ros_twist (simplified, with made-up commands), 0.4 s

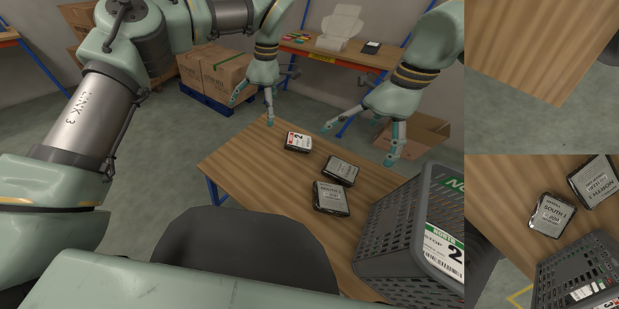R 456 -294 1016, -1 0 -100, -18 -98 0, 142, tips 0 -91 142, 79 46 141, -79 45 141. L 566 -14 1015, 0 0 -100, -91 -41 0, 142, tips 0 91 141, 79 -46 141, -79 -46 141. Base. Camera 105 7 1312, 63 9 -77, 14 -99 0

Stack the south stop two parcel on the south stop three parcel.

right_twist: {linear: {x: -0.004, y: -0.001, z: 0.002}, angular: {x: 0.00, y: 0.00, z: 0.00}}
right_gripper: {position: 0.142}
right_thumb: {thumb_x: 0.000, thumb_y: 0.000, thumb_z: 0.000}
right_index: {index_x: 0.000, index_y: 0.000, index_z: 0.000}
right_middle: {middle_x: 0.000, middle_y: 0.000, middle_z: 0.000}
left_twist: {linear: {x: -0.004, y: -0.002, z: 0.003}, angular: {x: 0.00, y: 0.00, z: 0.00}}
left_gripper: {position: 0.142}
left_thumb: {thumb_x: 0.000, thumb_y: 0.000, thumb_z: 0.000}
left_index: {index_x: 0.000, index_y: 0.000, index_z: 0.000}
left_middle: {middle_x: 0.000, middle_y: 0.000, middle_z: 0.000}
cmd_vel: {linear: {x: 0.067, y: 0.101}, angular: {z: 0.473}}
